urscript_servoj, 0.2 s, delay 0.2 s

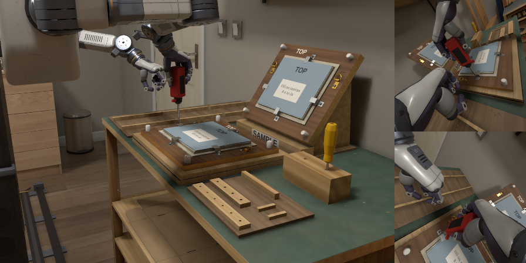R joints 91 0 -102 94 54 -68 75, 501 157 216, 2 -6 -100, 88 48 -1, 35, tips 14 21 124, 20 72 125, 3 72 125, -13 71 121, -27 68 110. L joints 17 74 -35 112 100 -36 -35, 469 270 161, 9 -24 -97, -63 74 -24, 5, tips 17 -33 106, 18 -61 108, 6 -43 74, -9 -40 65, -22 -39 59. Torso joints 817. Base. Camera -81 -1177 493, 43 85 -30, 89 -45 0
servoj([1.5965, 0.0080, -1.7879, 1.6389, 0.9381, -1.1817, 1.3105]) # right
rq_move(161) # right
set_thumb([0.014, 0.021, 0.124]) # right
set_index([0.020, 0.072, 0.125]) # right
set_middle([0.003, 0.072, 0.125]) # right
set_ring([-0.013, 0.071, 0.121]) # right
set_little([-0.027, 0.068, 0.110]) # right
servoj([0.3003, 1.2875, -0.6039, 1.9569, 1.7501, -0.6360, -0.6138]) # left
rq_move(243) # left
set_thumb([0.017, -0.033, 0.106]) # left
set_index([0.018, -0.061, 0.108]) # left
set_middle([0.006, -0.043, 0.074]) # left
set_ring([-0.009, -0.040, 0.065]) # left
set_little([-0.022, -0.039, 0.059]) # left
set_torso([0.817])
set_base([0.000, 0.000, 0.0000])

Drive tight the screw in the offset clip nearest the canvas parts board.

servoj([1.5885, 0.0328, -1.7842, 1.6302, 0.9596, -1.0979, 1.1769]) # right
rq_move(201) # right
set_thumb([0.018, 0.068, 0.103]) # right
set_index([0.020, 0.045, 0.116]) # right
set_middle([0.004, 0.059, 0.120]) # right
set_ring([-0.012, 0.062, 0.119]) # right
servoj([0.2907, 1.2782, -0.6096, 1.9469, 1.7478, -0.6268, -0.6287]) # left
set_thumb([0.017, -0.033, 0.105]) # left
set_middle([0.006, -0.043, 0.073]) # left
set_ring([-0.009, -0.040, 0.066]) # left
set_torso([0.824])
set_base([0.000, 0.000, 0.0002])
